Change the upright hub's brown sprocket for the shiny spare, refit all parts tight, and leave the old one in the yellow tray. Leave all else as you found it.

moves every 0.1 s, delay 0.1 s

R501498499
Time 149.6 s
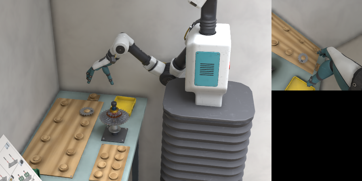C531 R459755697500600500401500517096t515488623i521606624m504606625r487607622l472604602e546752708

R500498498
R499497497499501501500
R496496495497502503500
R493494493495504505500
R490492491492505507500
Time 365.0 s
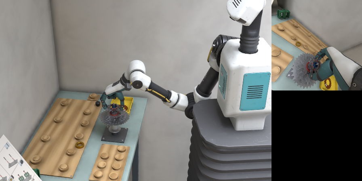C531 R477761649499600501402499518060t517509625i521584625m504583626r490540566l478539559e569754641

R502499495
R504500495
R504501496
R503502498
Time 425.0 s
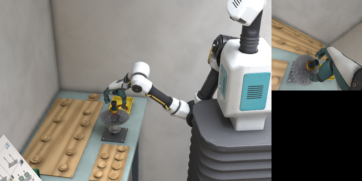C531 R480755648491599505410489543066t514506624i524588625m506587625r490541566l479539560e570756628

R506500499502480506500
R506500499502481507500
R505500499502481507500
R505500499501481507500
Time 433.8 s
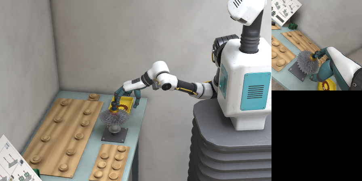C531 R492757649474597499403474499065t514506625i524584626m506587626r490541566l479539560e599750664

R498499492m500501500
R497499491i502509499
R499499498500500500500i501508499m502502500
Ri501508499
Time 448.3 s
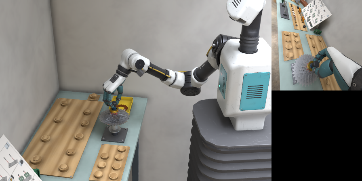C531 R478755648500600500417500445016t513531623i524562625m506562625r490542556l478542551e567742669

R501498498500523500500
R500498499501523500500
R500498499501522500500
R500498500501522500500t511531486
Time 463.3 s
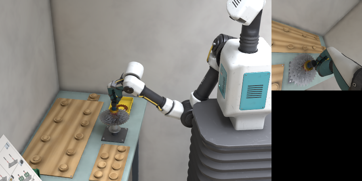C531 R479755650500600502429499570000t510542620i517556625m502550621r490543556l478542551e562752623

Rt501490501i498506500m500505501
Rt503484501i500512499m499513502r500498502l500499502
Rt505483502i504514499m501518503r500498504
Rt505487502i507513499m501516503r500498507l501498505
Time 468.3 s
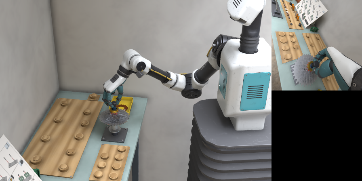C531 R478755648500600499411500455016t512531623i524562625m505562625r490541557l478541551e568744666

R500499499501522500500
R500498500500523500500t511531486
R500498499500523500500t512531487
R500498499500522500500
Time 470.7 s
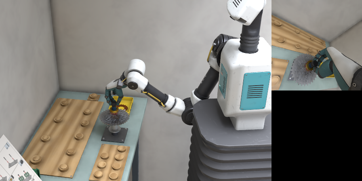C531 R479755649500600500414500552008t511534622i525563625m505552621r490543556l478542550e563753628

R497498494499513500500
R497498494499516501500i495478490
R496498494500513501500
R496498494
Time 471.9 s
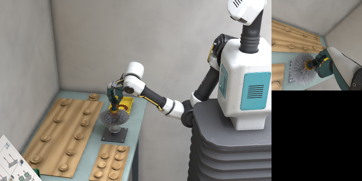C531 R480755650500600502428499569001t510540621i521562625m505549620r490543556l478542550e562752622

Rt504510497i499492498m500498499
Rt500500499i498500499m500501499
Rt501498499i499503499m500503499
Rt501497499i499504499m500505500
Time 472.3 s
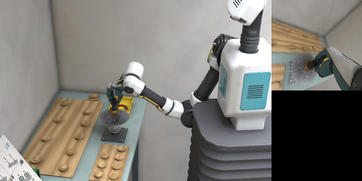C531 R479755649500600502428499569003t509538622i521563625m505549620r490543556l478542550e561752622

Rt504489501i501510500m500516503r500499502l500499501
Rt507486503i502510501m501521505r500498506l501498505
Rt509485503i503504501m501522505r500499504l500498504
Rt505492502i502499500m501509503r500497504l500500505
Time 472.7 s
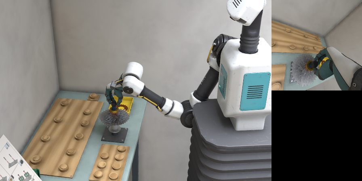C531 R478755649500600501428499569025t511528622i522572625m505563622r490542558l478541552e561752622

Rt501499501m501501501r500498504l500499504
Rl501499504
R501498499m500498500
R501498499500499500500r500500502l501500502
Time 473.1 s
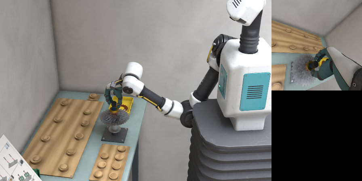C531 R478755649500600501427499569035t515521624i523571625m507572625r490539564l478539558e561752622

R500498497499488500500r500501501
R499498496499473500500r500501501
R499497496499461500500r500501501
R500497498500456500500
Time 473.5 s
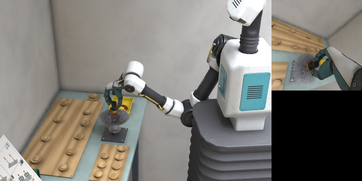C531 R478755648500600500418500557034t515522624i524571625m506571625r490540565l479539560e562753626

R501498499500455500500
R501498499500454501500
R501498498499455500500
R501498498499455500500
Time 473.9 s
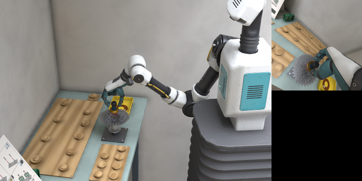C531 R478755648500600501400500503034t515522624i524571625m506571625r490540566l479539560e567752646

R501498498499455500500
R500498499499455500500
R500498499499467500500
hold
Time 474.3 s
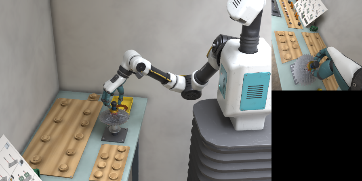C531 R478755647501600501415501447034t515522624i524571625m506571625r490540566l479539560e567743667

hold
hold
R501498499500500501500
hold
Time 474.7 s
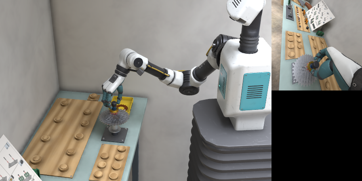C531 R478755647500600500424500435034t515522624i524571625m506571625r490540566l479539560e566741670

hold
Rt500505500i500496500m500495500
hold
Rt500505500i500496500m500495500
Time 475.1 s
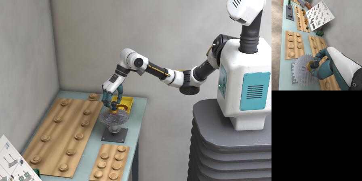C531 R478755648500600500424500435033t515523624i524571625m506570625r490540566l479539560e566741670

Rt500504500i500496500m500495500
Rt500504500i500496500m500495500
Rt500504500i500496500m500495500
Rt500499500i500496500m500495500
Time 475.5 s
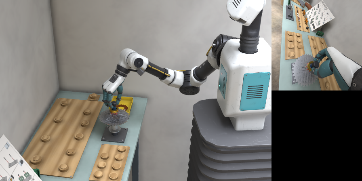C531 R478755648500600500424500435021t515528624i524565625m506564625r490540566l479539560e566741670

Ri500496500m500500499
Rt500503499i500500499m500498499
Rt501517496i499495498m500493497r500500498l500500498
Rt503528491i498489496m499487495r500500497l500500497
Rt502526491l501500497
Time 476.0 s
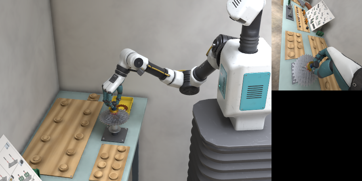C531 R478755648500600500424500435018t515530624i524562625m506562625r490540565l479539559e566741670

Ri498488496m499487494r500500497l501501497
Rr500500497
R500498499l500500498
Rr500500497l500500498
hold
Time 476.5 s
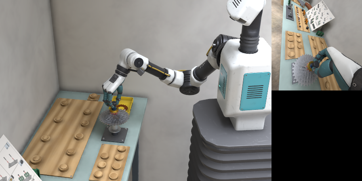C531 R478755648500600500424500435016t515531624i523562625m505561625r490540560l479540555e566741670

Rr500501497l500501498
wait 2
R500498499500508500500r499501498l500501498
R500498499500516500500
R500498499500522500500t503526490i498488496m500487494
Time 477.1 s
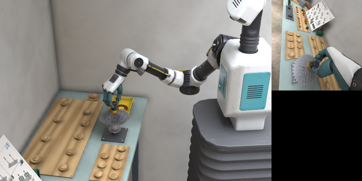C531 R478755648500600500422500437016t515531624i523562625m505561625r490541557l479541552e566741670

R500498499500523500500t504529488i498486495m500485493r500502499
R500498499500523500500t507532486i498486495m500483492
R500498500500523500500t508534485i497485494m499481491
R500498500501522500500t510534485
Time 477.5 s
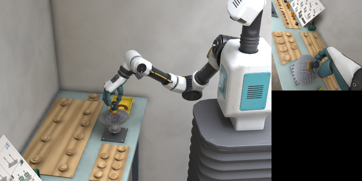C531 R478755647500600499408500461015t510531624i524560625m507562625r490543556l478541551e568746664

R500498500501523500500t512534485i497487495
R501498499500523500500
R501498499500523500500t514533485i497485494
R501498498501522500500
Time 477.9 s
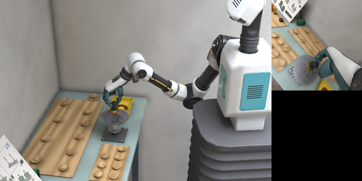C531 R478755648500600499401500490014t508532623i524560625m506561625r490543556l478541551e568750653

R501498498501522499500t517532486
R501498498500517499500t519532486
R501498498500513499500
R501498498500509500500t520533485i497484494m499483491
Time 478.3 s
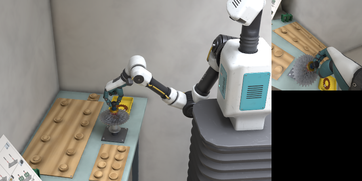C531 R478755648500600499401500516013t506533623i524561625m506560625r490543556l478541551e566753641

R501498497500508500500
R501498497500507500500
R500498496500507500500t519532485i496481493m501488494
R499498495500507500500i495480491m501491495
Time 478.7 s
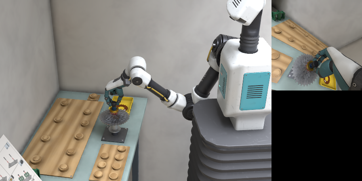C531 R478755648500600500404500528010t509534623i525562625m504555623r490543556l478541551e566753637

R499498495500507500500
R499498495500507500500t520532485m500490495
R500498495500507500500
R500498495500508500500
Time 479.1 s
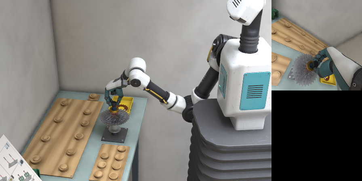C531 R478755649500600500407500536010t509533623i525562625m505556623r490543556l478541551e565753633

R499498494499508500500
R499498493499513500500
R498498493499518500500
R498498493499521500500
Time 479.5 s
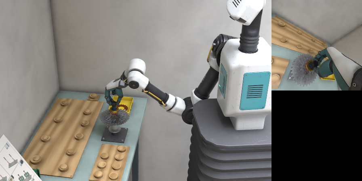C531 R478755649500600500412500547009t510535623i524562625m506555623r490543556l478541551e564753629

R497498493499520500500t509529486i497484494
R497497493499514500500
hold
Rt514525489m499491495
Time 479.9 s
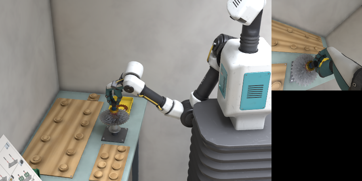C531 R478755649500600500427500568005t505538621i523562625m506554622r490543556l478541551e561752622

hold
hold
R500498499500500500500
hold
Rt516525489i498483493
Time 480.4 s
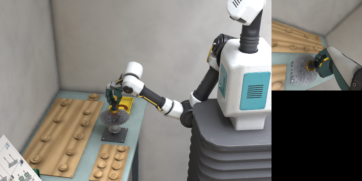C531 R478755649500600500428500569004t505539621i523562625m505552622r490543556l478541551e561752622

R499498497t515527488i497479493m501491496
hold
R500498499500500500500
Rt512525488m498491496
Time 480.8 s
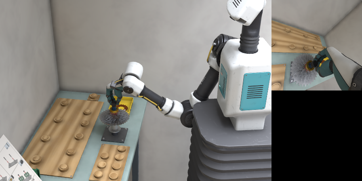C531 R479756649500600501428500570000t507542621i523561626m507550621r490543556l478541551e561752623

Rt511523488m498492496
Rt511522488i498481492m498491495
Rt512521488i498481493
Rt511511493i499487495m499497497r500499502l500500501
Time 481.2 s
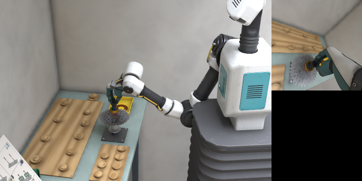C531 R479755650500600501429499570000t507545620i522560625m506553623r490543556l478541551e561752623

Rt509491501i501500499m500510502r500496504l501498505
Rt508476503i502510499m501520503r500498508
Rt508474505i502512500m501520504r500499505l501498507
Rt510476504i501511500m500513501r500500503
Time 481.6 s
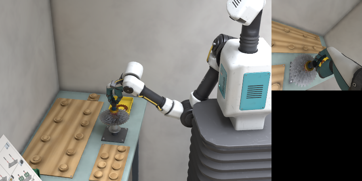C531 R479755650500600501429499570009t508538619i523562625m506562625r490540560l479540555e561752623

Rt505489502i500505501m500504500r500500502l500500503
R501500500t501499500i500501500m500500499r500500502
Rt498504500i500499500m500499499r500500502
Rm500498500r500500502
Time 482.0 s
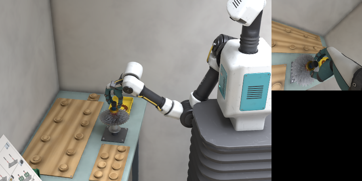C531 R478755649500600500428500570042t517516624i524572626m506574626r490540564l479539559e561752623

R501498499500498500500t499503501m500499500
R499498497500484500500t500502501m500499500
R498497495499468500500
R498497495499458500500
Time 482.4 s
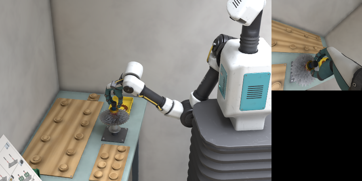C531 R478756649500600500424500565037t515521624i524571625m506573626r490540566l479539559e562752624

R500497497500456500500t500501500m500499499
R501498498500455501500
R501498499500454501500
R501498498499454500500
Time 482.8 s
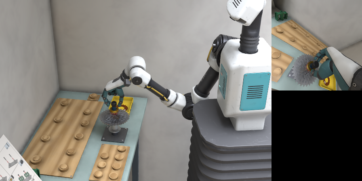C531 R478755648500600501401500515035t515522624i524571625m506572625r490540566l479539559e566753641

R501498498499455500500
R501498498499455500500
R501498499499457500500
R501497499499469500500
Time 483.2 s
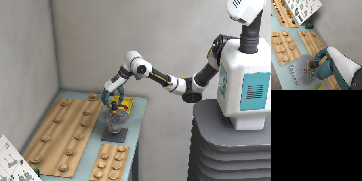C531 R478755648500600501409501458035t515522624i524571625m506571625r490540566l479539559e568745664

hold
hold
hold
Rt500504500i500495500m500496500
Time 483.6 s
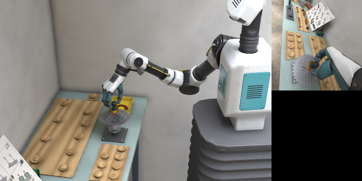C531 R478755648500600500424500435035t515522624i524571625m506571625r490540566l479539559e566741670

R500499499
Rt500504500i500495500m500496500
Rt499504500i500495500m500496500
Rt499504500i500495500m500496500
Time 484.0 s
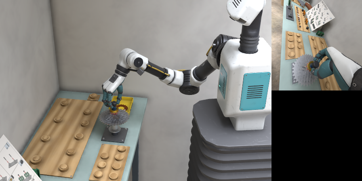C531 R478755648500600500424500435026t516526624i524566625m506567625r490540566l479539559e566741670

Rt500504500i500495500m500496500
Rt500504500i500495500m500496500
Rt500499500i500500499m500496500
Rm500498501
Rt501514496i499492498m500495498r500500499l500500499
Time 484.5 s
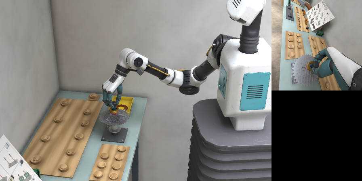C531 R478755648500600500424500435020t515527625i524563625m506562626r490540566l479539559e566741670

Rt503526491i498486496m500490495r500500497l500500497
Rt503526491i498486496m500489494l501500497
Rr500500497
Ri497487495r500500497l501501498
Rl501500498
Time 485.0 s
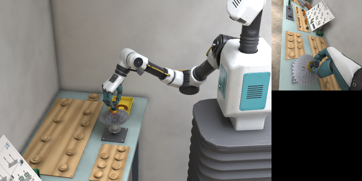C531 R478755648500600500424500435016t515530624i525561625m507561625r490540563l479539556e566741670

Rr500500497l500500498
Rr500500497l500500498
hold
Rm499490496r500501497l500501498
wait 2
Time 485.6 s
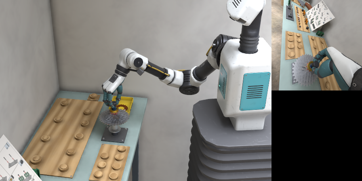C531 R478755648500600500424500435016t515530624i524561625m507561625r490540558l479540553e566741670

R501498499500508501500r499501499l500501499
R501498499500516500500
R501498499500522500500
R501498499500522500500i497487495r500502499
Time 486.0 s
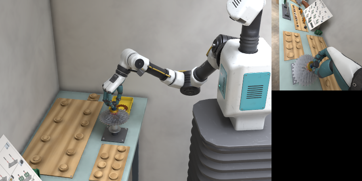C531 R478755648500600499418500442016t514530624i524561625m506562625r490541557l478541552e567742669

R501499500501523500500t506527490i497485495m499487494
R500499500501523500500t509530488i497484494m499485493
R500498500501523500500t511533486i497482493m499483492
R500498500501521500500i496483493
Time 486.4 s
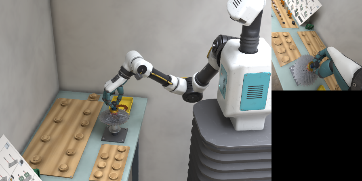C531 R478755647500600499404500472014t509531623i525559625m506562625r490543556l478541551e569748659

R500498500500517500500t514533486
R500498500500512500500t515532486
R500498500501509500500
R501498499501508500500t518532485i495482492
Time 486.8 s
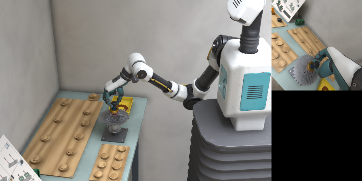C531 R478755647500600499400500490013t507532623i526559625m506562625r490543556l478541551e568750653

R501498499501508500500
R501498499500508500500
R501498499500508500500t520532485
R501498499500508500500
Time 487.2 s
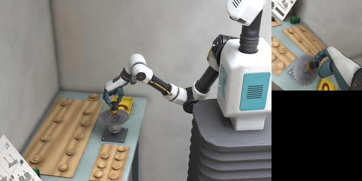C531 R478755648500600500400500501013t507533623i526559625m506561625r490543556l478541551e568752647

R501498499500508500500t521533485i494481491
R500498499501508499500
R500498499501508499500
R500499499500508500500
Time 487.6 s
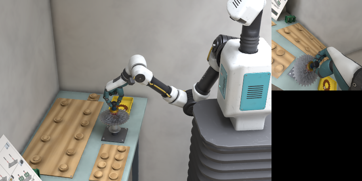C531 R478755647500600499400500510014t510532624i524560625m505562625r490543556l478541551e567752644

R501498499500498501500
Rt519534484
hold
hold
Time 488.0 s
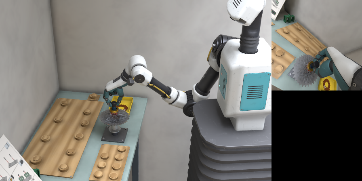C531 R478755647499600500400499509015t511531624i523560625m505562625r490543556l478541551e567753644

hold
Rt511520493i498488496m500491496
Rt501502500i500499500m500499500
Rt500498500i500502500m500502500
Rt500496500i499504500m500503500
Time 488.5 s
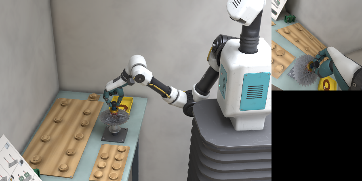C531 R478755647499600500400499509017t512530624i524561625m505563626r490543556l478541551e567753644

Rt501491500i500509500m500508500r500499502l500500502
Rt503491500i500511500m501510500r500497503
R501499499t502495500i500507500m501506500r500496505l501498505
Rt502499500i500502500m501501500r500499506l500499503
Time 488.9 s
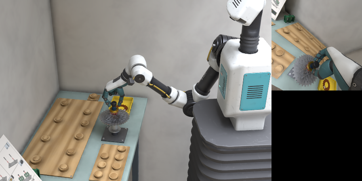C531 R478755647499600500401499510032t513522624i524569626m505570626r490542558l478541553e567753644

Rt501502500r500500505l501497504
Rr500500502l501499503
R500495499r500500502
R501488499500501500500r500500502
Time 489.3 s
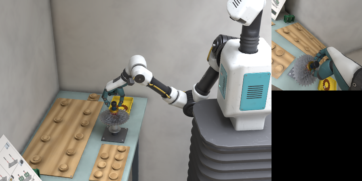C531 R478755647499600500401499510034t514522624i524572625m506571626r490540564l479539557e567753644

R500478499500503500500l500500501
R500470500500504499500l500500501
R500467499500505499500r500500501
R501472499
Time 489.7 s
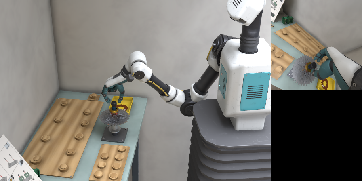C531 R478747648500600500401500514034t515522624i524571625m506571626r490540565l479539559e560750643

R501480499500503500500
R501489499
hold
hold
